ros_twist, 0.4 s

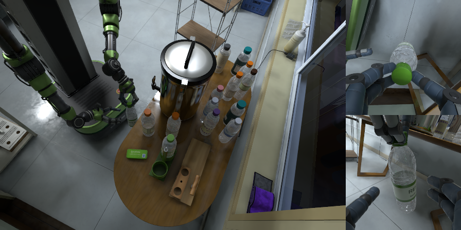R 328 -27 352, 69 70 -20, 71 -60 36, 77, tips 0 -48 146, 12 46 147, -12 46 147. L 357 48 423, 27 -23 -93, 89 42 16, 21, tips 0 19 144, 12 -20 146, -12 -18 146. Base. Camera 867 -315 1435, -24 41 -88, 77 63 9

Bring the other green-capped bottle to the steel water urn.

right_twist: {linear: {x: 0.082, y: 0.094, z: -0.006}, angular: {x: 0.07, y: -0.07, z: 0.05}}
right_gripper: {position: 0.077}
right_thumb: {thumb_x: 0.000, thumb_y: 0.000, thumb_z: 0.000}
right_index: {index_x: 0.000, index_y: 0.000, index_z: 0.000}
right_middle: {middle_x: 0.000, middle_y: 0.000, middle_z: 0.000}
left_twist: {linear: {x: 0.000, y: 0.000, z: 0.000}, angular: {x: 0.00, y: 0.00, z: 0.00}}
left_gripper: {position: 0.006}
left_thumb: {thumb_x: 0.000, thumb_y: 0.000, thumb_z: 0.000}
left_index: {index_x: 0.000, index_y: 0.000, index_z: 0.000}
left_middle: {middle_x: 0.000, middle_y: 0.000, middle_z: 0.000}
cmd_vel: {linear: {x: 0.000, y: 0.000}, angular: {z: 0.000}}
